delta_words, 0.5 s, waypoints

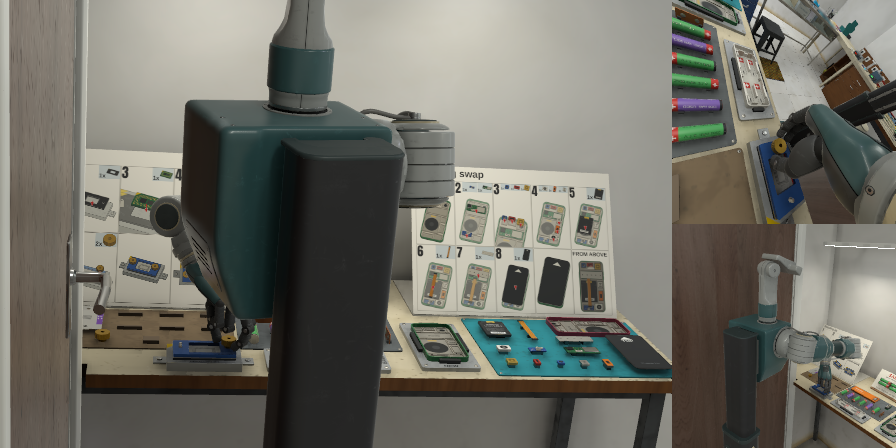R -119 725 1667, 3 100 -4, 84 -4 -55, 29, tips 15 24 125, 23 68 126, 7 69 126, -10 41 66, -21 39 60. Base. Camera 768, 3 29 96, 100 -9 0

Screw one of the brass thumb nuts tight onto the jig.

R right 1 away 2 tipaway 1 ccw 4 tipright 1 close 1t500502500i500499500m500499500r500500500l500500500 B500500500
